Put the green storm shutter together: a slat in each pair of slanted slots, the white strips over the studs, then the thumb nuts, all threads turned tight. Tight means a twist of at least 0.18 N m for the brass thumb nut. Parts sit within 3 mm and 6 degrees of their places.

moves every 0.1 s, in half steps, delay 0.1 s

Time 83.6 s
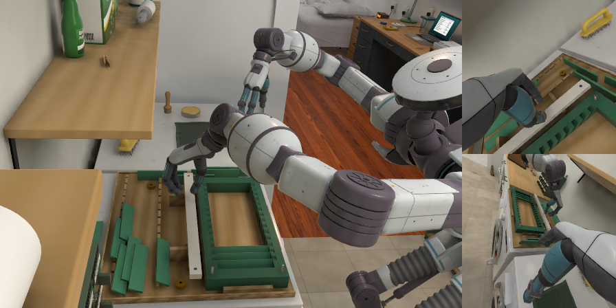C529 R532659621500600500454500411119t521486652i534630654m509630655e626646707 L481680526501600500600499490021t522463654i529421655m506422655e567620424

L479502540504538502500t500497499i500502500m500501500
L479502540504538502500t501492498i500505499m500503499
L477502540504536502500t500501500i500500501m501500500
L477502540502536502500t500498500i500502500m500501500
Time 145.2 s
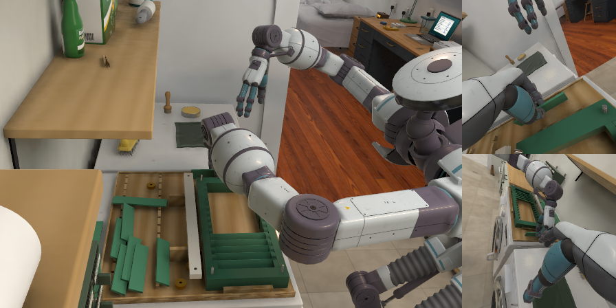C529 R531659631500600500454500411119t521486652i534630654m509630655e631645708 L503694578499600508513508401004t521456654i530431655m506432655e553650445

Lt501490496i500506497m500503497
Lt502480493i500511495m500505496
Lt503475491i499515494m501508496
hold
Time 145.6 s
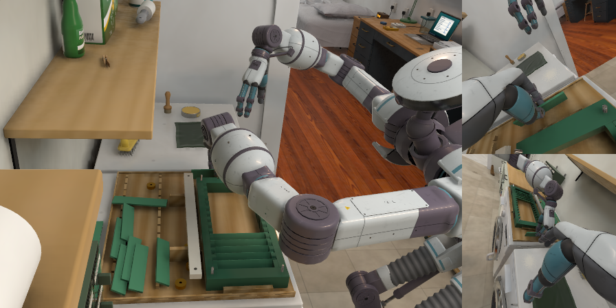C529 R531659631500600500454500411119t521486652i534630654m509630655e631645708 L503694578499600508513508401001t521454653i530433654m506433654e553650445

L500494500
L500472500e500480500
L500446498e500466502
L504426484498500500500e505454491
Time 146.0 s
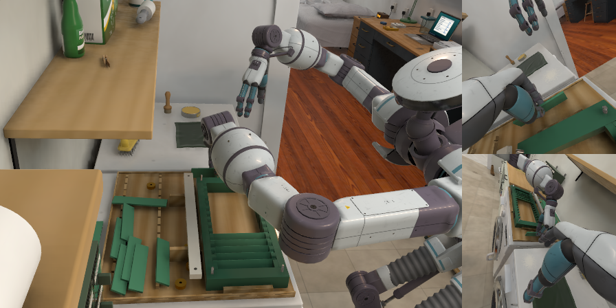C529 R531659631500600500454500411119t521486652i534630654m509630655e631645708 L503691578499600508513508401000t521453653i529432654m506433654e553648445

L508424465492500499500
L516450435484500498500
L523480412478500497500e524460451
L524494400476500497500e526462449
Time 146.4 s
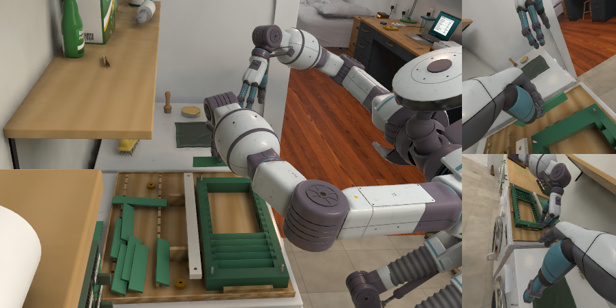C529 R531659631500600500454500411119t521486652i534630654m509630655e631645708 L505677570499600502513502401000t522453653i529432654m506433654e555638441

L524496398474500497500e528466449
L526496398474502497500e530468449
L526498398474502497500e530470453
L524498398474500497500e532470454
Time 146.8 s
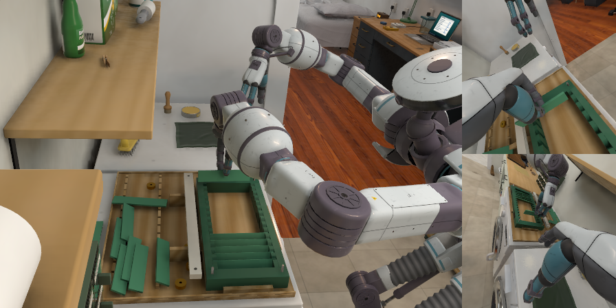C529 R531659631500600500454500411119t521486652i534630654m509630655e631645708 L511676547500599485512485402000t522453653i529432654m506433654e561631429

L524500398474500497500e531474457
L524498400474500497500e531474461
L524502404474500497500e531476463
L520516422476502495500e521484476
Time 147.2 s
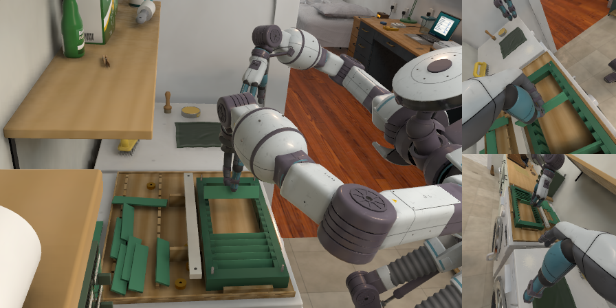C529 R531659631500600500454500411119t521486652i534630654m509630655e631646708 L516675524501594467512467406000t522453653i529432654m506433654e569625419

L513528445478502495500
L508540469482500498500t501478492
L502542484488500499500
L501528494492500499500
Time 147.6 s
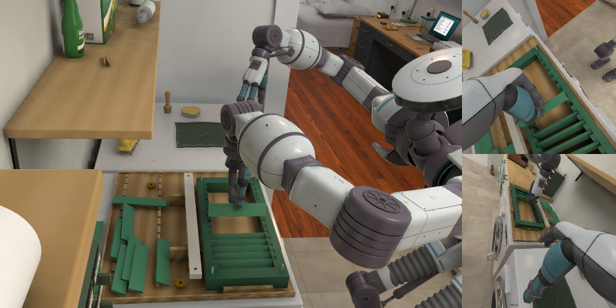C529 R531659631500600500453500411119t521486652i534630654m509630655e630646708 L519680511502588453511453412000t522453653i529432654m506433654e572624415

L500510498
hold
hold
hold
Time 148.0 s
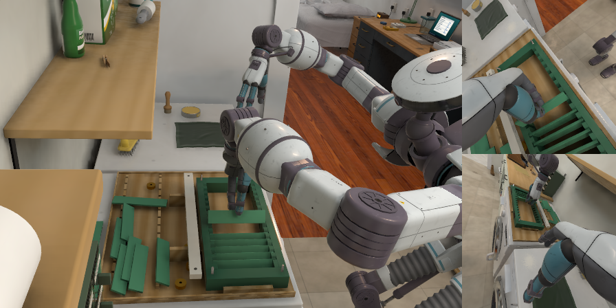C529 R531659631500600500454500411119t521486652i534630654m509630655e630646708 L520684510503587450511450414000t522453653i529432654m506433654e571625416

hold
L502500500498504500500
L502500502496506500500
L502500504496506502500
L502500502496506502500
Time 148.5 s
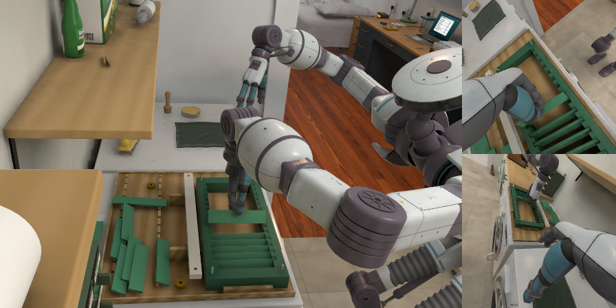C529 R531659631500600500454500411119t521486652i534630654m509630655e630646708 L520684510502586449508449414000t522453653i529432654m506433654e571625417

L502504496
L503508494
L505508495
L504506497
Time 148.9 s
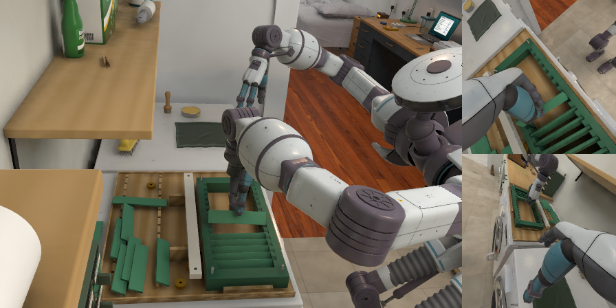C529 R531659631500600500454500411119t521486652i534630654m509630655e630646708 L520685510500585448507448415000t522453653i529432654m506432654e571625417

L503508494500498496500
L499512492501496494500
L497516488501496494500
L500518486
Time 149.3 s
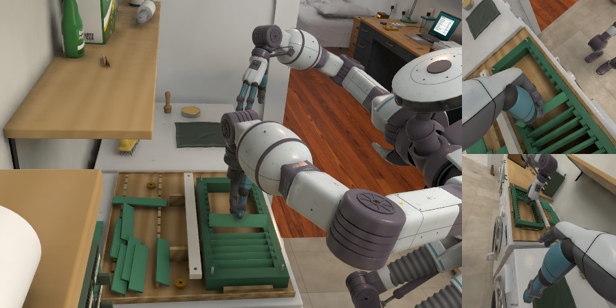C529 R531659631500600500454500411119t521486652i534630654m509630655e630646708 L521687508502585448507448415000t521453653i529432654m506433654e571626416

L500518486e505502493
L501518488
L501516488
L501518488
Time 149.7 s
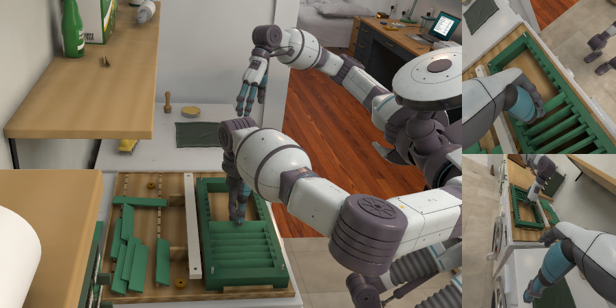C529 R531659631500600500454500411119t521486652i534630654m509630655e631645708 L521690505504585448507448415000t521453653i529432654m506432654e572627414

L501510492
L500504498
hold
hold
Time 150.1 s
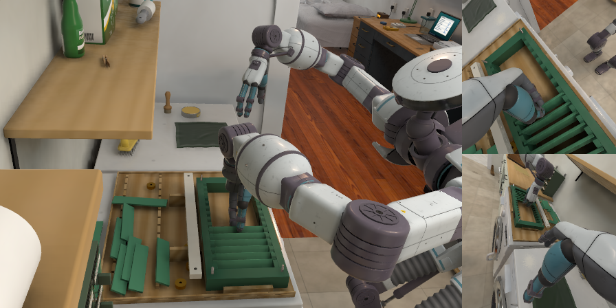C529 R531659631500600500454500411119t521486652i534630654m509630655e631645708 L521693504504585448507448415000t521453653i529432654m506432654e573629413

Lt500483494i500511496m500507497
Lt500494498i500504499m500502499
Lt500501500i500499500m500499500
hold
Lt500501500i500499500m500499500
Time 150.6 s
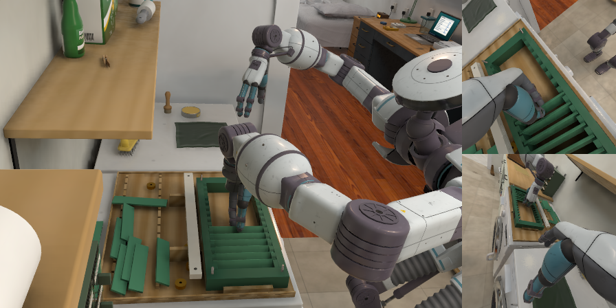C529 R531659631500600500454500411119t521486652i534630654m509630655e631645708 L521693504504585448507448415003t521455653i529431655m506431655e572629413

Li500499500m500499500
Lt500502500i500497500m500497500
Lt500506500i500493500m500493500
Lt500506500i500494500
Lt500504500i501496500
Lt500501500
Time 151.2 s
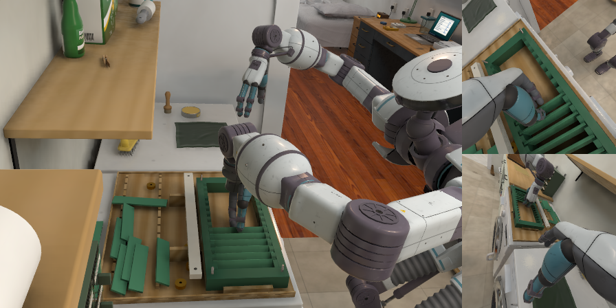C529 R531659631500600500454500411119t521486652i534630654m509630655e631645708 L521693504504585448507448415014t521460653i529425655m506425655e572629413

Lt500499500
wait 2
R490504487500498500500t500503501i500496501m500497500 L499480512
R475508471500496500500t500506501i500493501m500493500 L497460524
R459514453500494500500t500510501i500490501m500490500 L496452520510500501500
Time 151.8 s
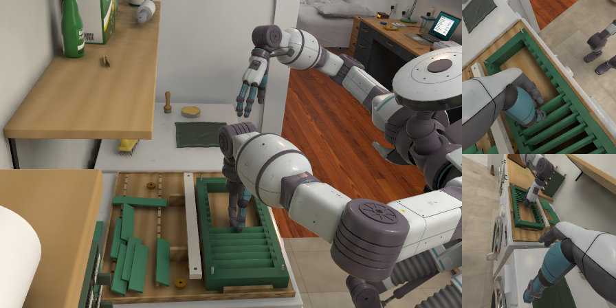C529 R530659630500600500454500411119t521487652i534629654m509630655e629646707 L521691505504585448507448415016t521460653i530424655m506424655e572628413

R449518439500492500500t500511501i500490500m500489500 L497454506522498501500e521496474
R442520427500490500500t500511500i500490500m500489500 L501452492532498502500
R439518422500490502500t500511500i500490500m500489500 L506448487536498502500
R439520424498490502500t500511500i500490500m500489500 L508446485538498503500
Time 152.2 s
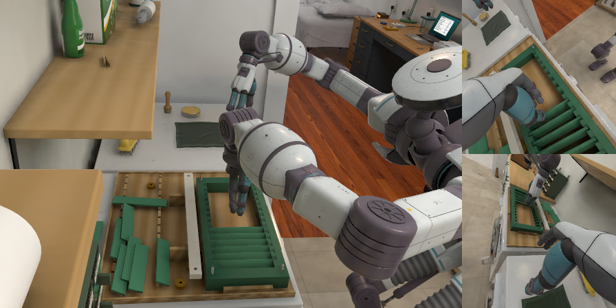C529 R520662617500600500459500409096t522499654i534616655m509617654e612650703 L520681508503592460508460409016t521460653i530424655m506424655e575627410

R438520426498490502500t500511500i500489500m500489500 L508446485538500505500
R438522426500490500500t500511500i500489500m500489500e417514456 L510448483538500505500e549524444
R438520426500490502500t500510500i500489500m500489500 L510448481538498503500
R438518426500490502500t500509500i500489500m500489500 L510448481538498503500
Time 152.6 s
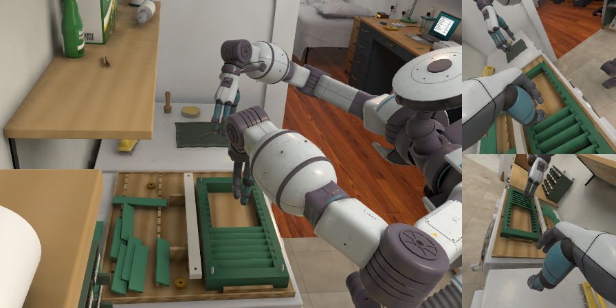C529 R506667601501600499466499406070t522513653i534603655m509603655e592654693 L522669506500599487509487401016t521460653i530424655m506424655e586633398

R438520426500490502500t500509500i500495500m500495500 L510450483536498502500
R438522426498490502500t500502500i500495500m500495500 L508450483536498502500
R438520426498490502500t500502500 L508452483538500503500e545528465
R438520426500490502500i500498500m500499500 L510452483538500503500
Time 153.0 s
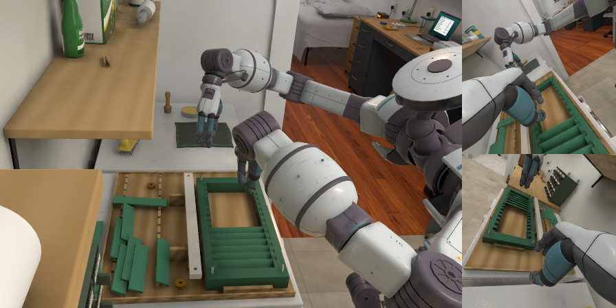C529 R493671584500600498474498403051t522523653i534593655m509594655e575658681 L524657503498599514510515402016t521460653i530424655m506424655e595639388

R439518424500490502500t500507499i500496499m500497499 L510450483538498505500
R441520424500490502500t500502500i500500499m500499500e438504430 L510454483538498503500
R438520426500490502500t500503500i500498500m500498500e442500429 L510454485538500503500
R438520426500490502500t500499500i500502500m500501500 L510454485538500503500
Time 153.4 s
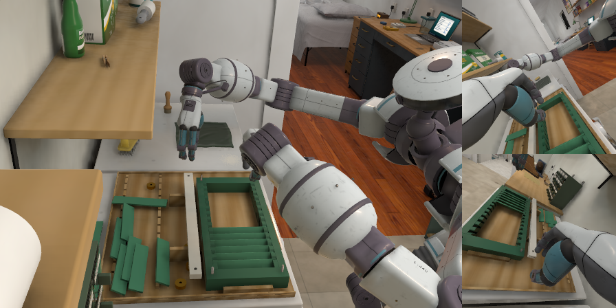C529 R480676568501600498482498402044t522526653i534589654m509591654e560660665 L526646501494591541510542410016t521460653i530424655m506424655e605646382

R438520426498492502500 L510454485538500505500
R438522426498492502500i500501500 L508458487534500504500
R438520426500490502500 L507464489530498502500
R438520426500490502500e455492408 L505474493522498501500e513536495
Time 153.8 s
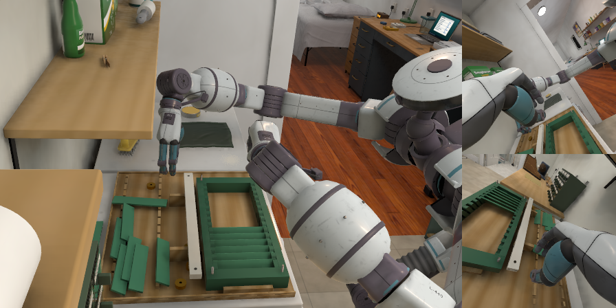C529 R466680551501600497489497401046t522525653i534591654m509591654e548661647 L528635499492577564508564424016t521460653i530424655m506424655e611654378

R440522428500490502500e461490409 L502484496516500500500e504532502
R449526439500492504500 L500494500e500520502
R461532453500494504500 L500498500
R477536475
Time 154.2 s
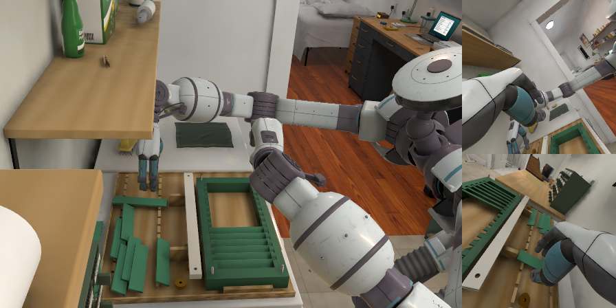C529 R454685536501600497496497400046t522525653i534591654m509592654e539660626 L529631498491568572509573432016t521460653i530424655m506424655e613660378

R489536491
R496522500
R500508500500500500500
hold
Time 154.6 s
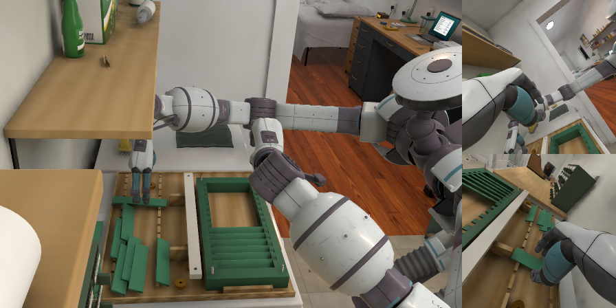C529 R451692532500600497498497400046t522525653i534591654m509592654e538662621 L529631498491568572509573432016t521460653i530424655m506424655e613660378

hold
hold
hold
R500510498500498500500
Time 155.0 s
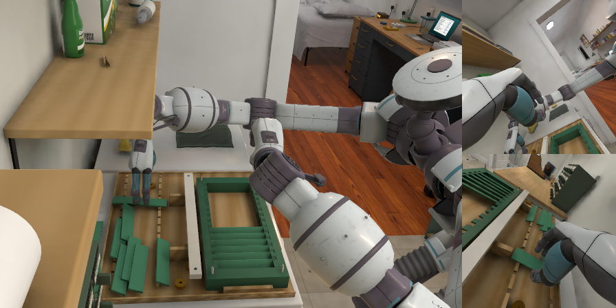C529 R451692532500600497498497400046t522525653i534591654m509592654e538662621 L529631498491568572509573432016t521460653i530424655m506424655e613660378

R501520494
R501522494500498500500
R500516498
R500512500
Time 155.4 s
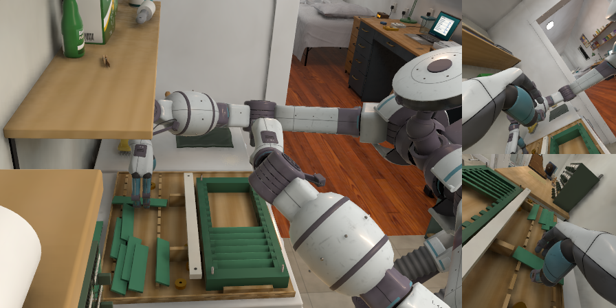C529 R451696531500600497499497400046t522525653i534591654m509592654e538664620 L529631498491568572509573432016t521460653i530424655m506424655e613660378

R500510500
R500508500
hold
hold
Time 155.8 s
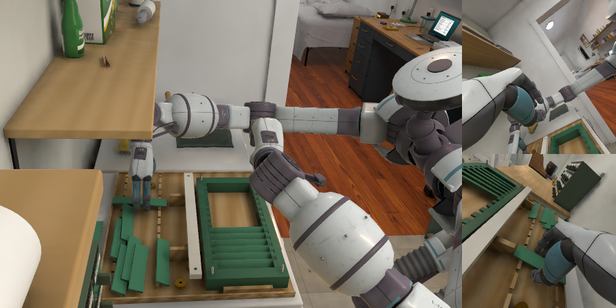C529 R451698531500600497499497400046t522525653i534591654m509592654e538666620 L529631498491568572509573432016t521460653i530424655m506424655e613660378

hold
Rt500503500i500497500m500497500
Rt500505500i500496500m500496500
Ri500496500
Rt500504500i500496500m500496500
Rt500503500i500496500m500496500
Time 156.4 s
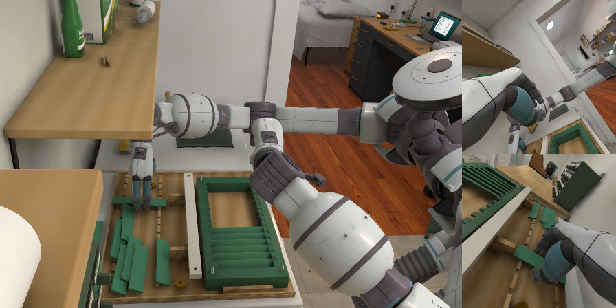C529 R451698531500600497499497400038t522529653i534587654m509588654e538666620 L529631498491568572509573432016t521460653i530424655m506424655e613660378

Rt500503500i500496500m500496500
Rt499499500i500501500m500496500
Rt500501500i499500500m501500500
Rt500505499i500498500m500499500
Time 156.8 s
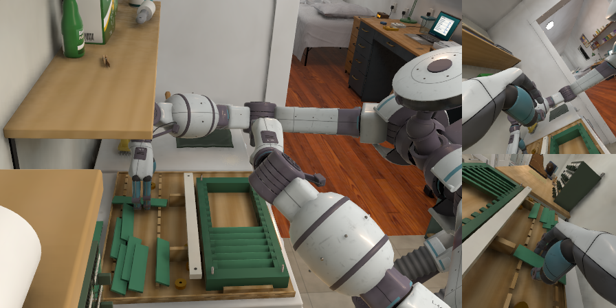C529 R451698531500600497499497400034t522530653i534585655m509584654e538666620 L529631498491568572509573432016t521460653i530424655m506424655e613660378

Rt501509498i500496499m500498499
Rt501509498i500496499
Rt500509499i499495499m500495499
hold
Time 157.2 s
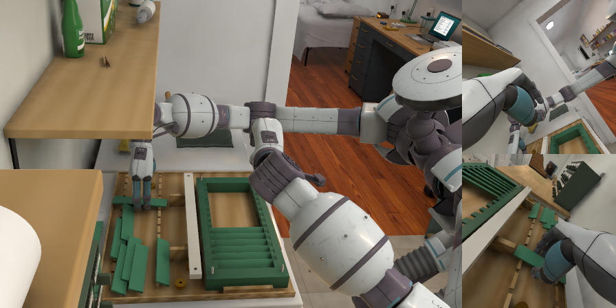C529 R451698531500600497499497400032t522532653i534584654m509585654e538666620 L529631498491568572509573432016t521460653i530424655m506424655e613660378

hold
Rt501509498
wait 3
R500492500
R500484500
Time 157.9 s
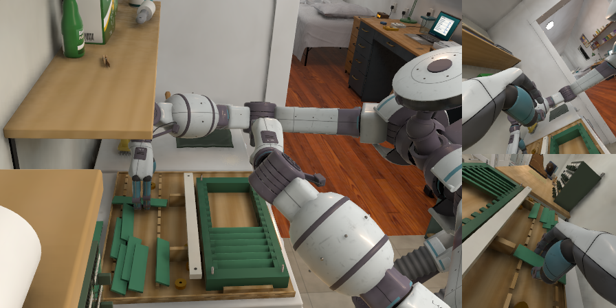C529 R451698531500600497499497400032t522532653i533584655m509584655e538666620 L529631498491568572509573432016t521460653i530424655m506424655e613660378

R500474500
R500468500
R500460500e496474500
R500458500
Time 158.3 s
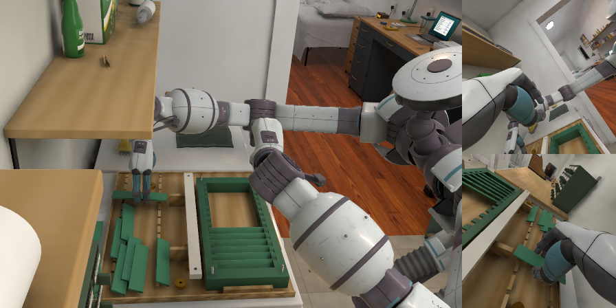C529 R451692531500600496499496400032t522532653i533584655m509584655e538663620 L529631498491568572509573432016t521460653i530424655m506424655e613660378

R500454500
R500454500
R500456500
R500462498
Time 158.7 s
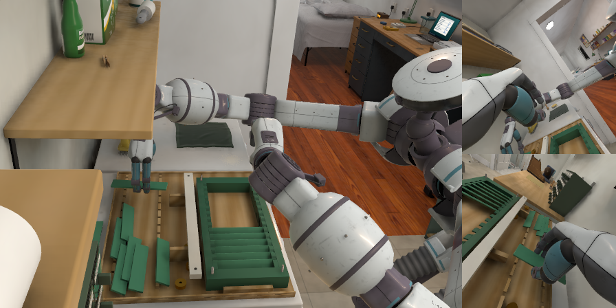C529 R451682531500600497499497400032t522532653i533584655m509584655e537658619 L529631498491568572509573432016t521460653i530424655m506424655e613660378

R500476498
hold
hold
hold
R522494499492498501500 Lt500504500i500497500m500497500
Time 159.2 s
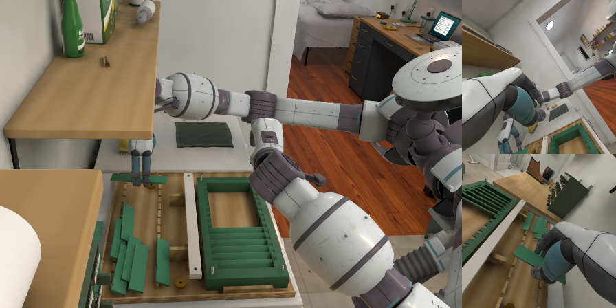C529 R451678531500600497499497400032t522532653i533584655m509584655e536655618 L529631498491568572509573432016t521460653i530424655m506424655e613660378

R547486496486498500500e516522552 Lt500506500i500494500m500494500
R565482498480498500500e524530569
R575478497476496497500
R579478496476496497500
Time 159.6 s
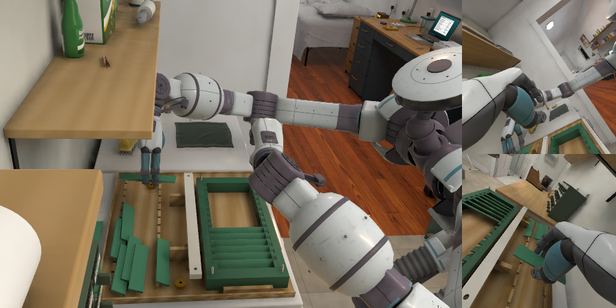C529 R459675530500599488501488401032t522532653i533584655m509584655e539659627 L529630498491568572509573432026t521465653i530419655m506419655e613660378

R577478493474496497500
R577478493474496497500e533542558
R577480493474496497500e534540554
R579478494474496497500e534540550
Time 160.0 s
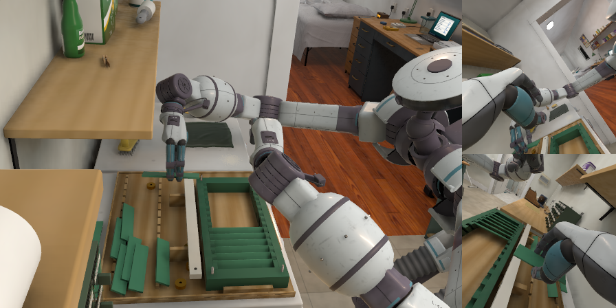C529 R476670528501595470503470405032t522532653i533584655m509584655e546668641 L529631498491568572509573432028t521466653i530418655m506418655e613660378

R579480494474496497500
R577480493474496497500
R577480493474496497500
R577480493476496497500e536538537
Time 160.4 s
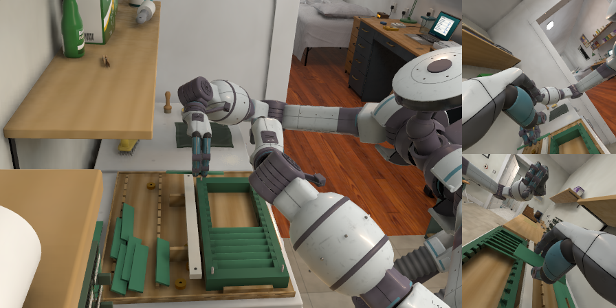C529 R493665526503588453505453412032t522532653i533584655m509584655e553677651 L529631498491568572509573432028t521466653i530418655m506418655e613660378

R577480493476496497500e536536535 L498502502
R577480493474496499500e537540531 L483514508e482518512
R578482491474494499500e535544524 L468528514e467536522
R575482493474494497500e534542520 L461538519e467534522
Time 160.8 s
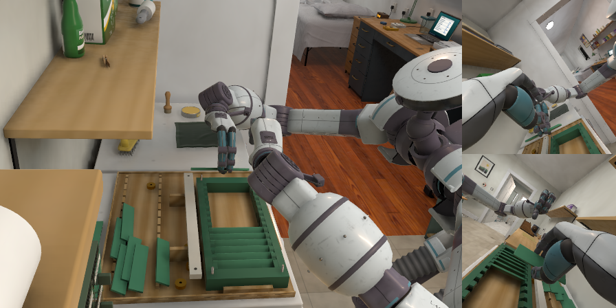C529 R510660524505578438506438422032t522532653i533584655m509584655e561685658 L528631498491568572509573432028t521466653i530418655m506418655e611662379

R571484493476496497500 L467538524e474524519
R557486495482496498500 L479532526e478514515
R541490495486496498500 L489528527500500502500e484512512
R521496496 L493526525e489510509
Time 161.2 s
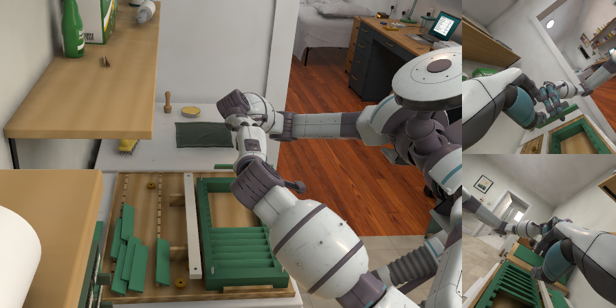C529 R525656522507567426508426433032t522532653i533584655m509584655e568693663 L521639503492568573509573432028t521466653i530418655m506418655e605667383

L495524524
L498514514
hold
L500500500
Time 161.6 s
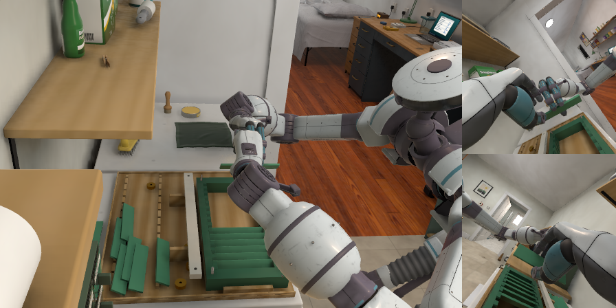C529 R528655521508565424508424436032t522532653i533584655m509584655e569694663 L520644508491568572508573432028t521466653i530418655m506418655e603669385

hold
hold
hold
L499512510502502498500
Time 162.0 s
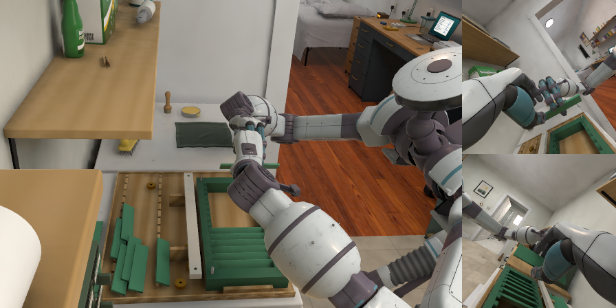C529 R528655521508565424508424436032t522532653i533584655m509584655e569695663 L520644508491568572508573432028t521466653i530418655m506418655e603670385

L496522520504502498500
Rt502508498i500496499m499495498 L493526523
L496524520502502500500
L500518516
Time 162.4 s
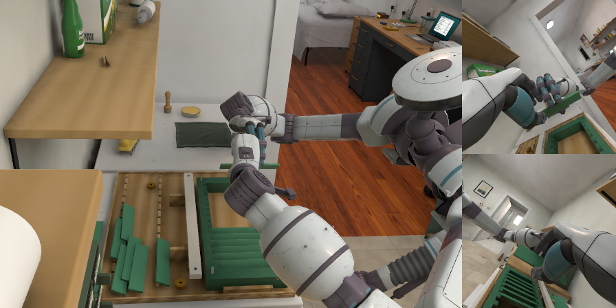C529 R528655521508565424508424436032t522532653i533584655m509584654e569695663 L519648512492567574508574434028t521466653i530418655m506418655e601673387

L500516514
L500516514e498500502
L498514514
L499508508
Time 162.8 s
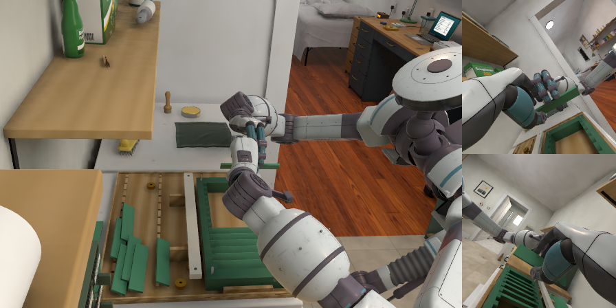C529 R528655521508565424508424436032t523531653i534584654m509583654e569695663 L518652515493566574508575434028t521466653i530418655m506418655e600675388

hold
hold
Rt499509498 L502500502
Lt500498500i500502500m500502500
Lt500495500i500506500m500506500
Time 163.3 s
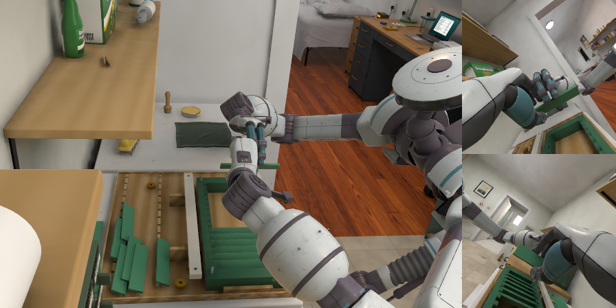C529 R528655521508565424508424436032t523531653i534584654m509583654e569695663 L518652516493566575508575434028t521466653i530418655m506418655e600675388

hold
Lt500495500i500506500m500506500
Lt500496500i500506500m500506500
Lt500496500i500506500m500506500
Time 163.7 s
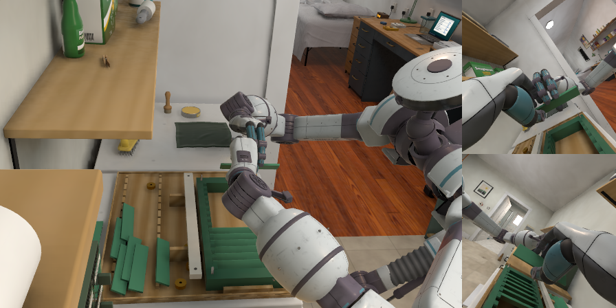C529 R528655521508565424508424436032t523531653i534584654m509583654e569695663 L518652516493566574508575434016t521460653i529423655m506424655e600675388

Lt500496500i500507499m500506499
Lt500496500i501507499m500506499
Lt500496500i501507500m499505500
Lt500496500m500505500
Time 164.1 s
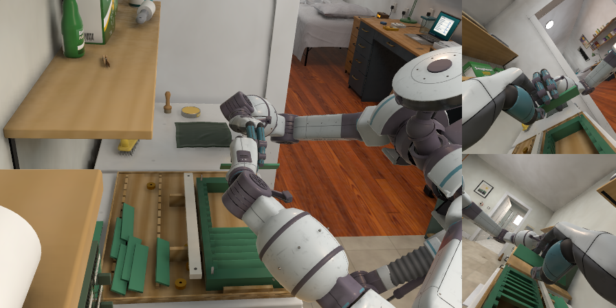C529 R528655521508565424508424436032t522531653i534584654m509583654e569695663 L518652516493567574508575434005t521456653i530430655m506431654e600675388

Lt500499500m500501500
Lt501491497i499506497m500503498
Lt502482493i499511494m500505496
Lt503475490i499515493m500508495
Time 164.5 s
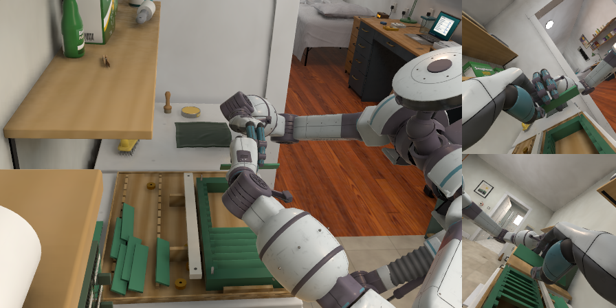C529 R528655521508565425508424435032t522531653i534584654m509583654e569694663 L518652516493567574508574434002t522455653i530433655m506433655e600675388

Lm501508496
hold
Lt502478492
hold
hold
